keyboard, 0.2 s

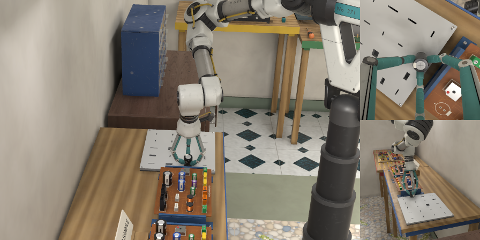R 50 1003 1671, 1 95 31, -4 31 -95, 22, tips 0 -16 197, 14 13 199, -15 8 199. Base. Camera 1033, 1 45 89, 100 -2 0

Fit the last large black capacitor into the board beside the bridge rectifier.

> f1 s5 i5 z31
